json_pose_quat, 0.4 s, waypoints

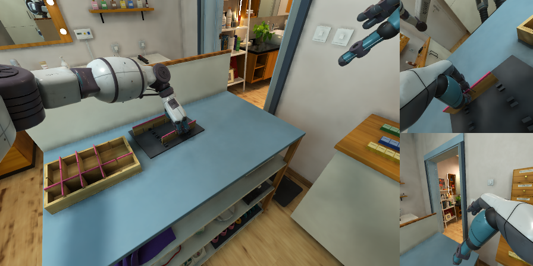R 680 -278 1328, 62 38 -69, 77 -48 42, 119, tips 21 -14 152, 30 130 154, 6 130 155. L 837 185 905, 23 -6 -97, 67 73 12, 0, tips 22 -48 152, 30 -67 154, 6 -67 154. Base. Camera 222 11 1398, 77 10 -63, 13 -99 0
{"right": {"position": [0.680, -0.278, 1.328], "rotation": [0.014, 0.764, 0.511, 0.394], "gripper": 0.119, "thumb": [0.021, -0.014, 0.152], "index": [0.030, 0.130, 0.154], "middle": [0.006, 0.130, 0.155]}, "left": {"position": [0.837, 0.185, 0.905], "rotation": [0.120, 0.366, 0.923, 0.015], "gripper": 0.000, "thumb": [0.022, -0.048, 0.152], "index": [0.030, -0.067, 0.154], "middle": [0.006, -0.067, 0.154]}, "base": [0.000, 0.000, 0.000]}

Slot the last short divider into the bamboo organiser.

{"left": {"position": [0.837, 0.185, 0.910], "thumb": [0.023, -0.064, 0.147], "index": [0.030, -0.057, 0.151], "middle": [0.006, -0.061, 0.151]}}
